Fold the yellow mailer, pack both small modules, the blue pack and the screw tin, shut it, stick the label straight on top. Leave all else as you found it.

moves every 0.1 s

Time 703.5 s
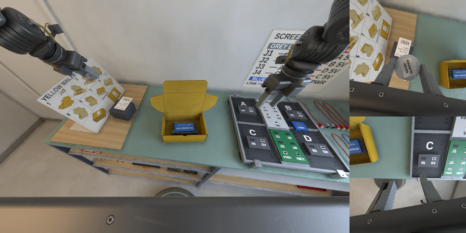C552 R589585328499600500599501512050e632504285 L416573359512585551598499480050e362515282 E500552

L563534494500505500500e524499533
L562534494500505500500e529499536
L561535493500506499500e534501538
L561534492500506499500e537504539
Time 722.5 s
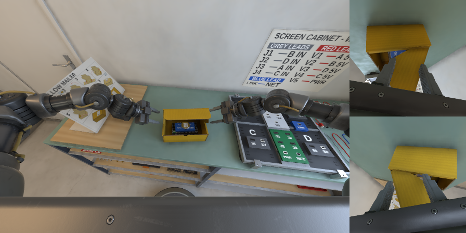C552 R553633355435571527503537407060e640566294 L478625348563574524501468595049e377566309 E500552

R497492558484499492500 L511437514471504511500
R492494559484500492507e439476559 L523442513468503511529
R481499553484501492500 L541453508467501510500
R470505544485502492506 L556468502469499509509
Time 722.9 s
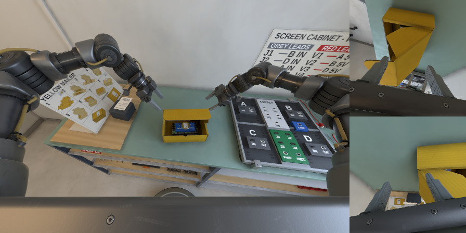C552 R550631376442581509506516401072e617558314 L486604352553584489507509599078e399544322 E500552

R456515529488503493500 L567484498473498508500e601472523
R450522517491504494500 L570494498477497507504e603478512
R453528505494503495500 L565501497480497507500e601489503
R461528498 L557506495483497505500e590498495
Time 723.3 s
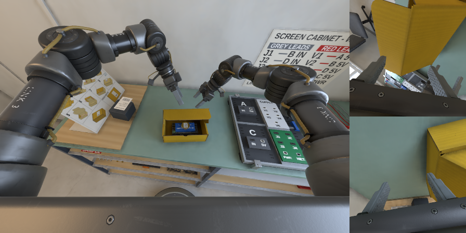C552 R532638384449586499503501400078e588559327 L512600351545581461501543590087e440536328 E500552

R472524495 L537511492490497503500
R480518495 L518516490
R488510497 L503513492499499500500
R493504499500500499500
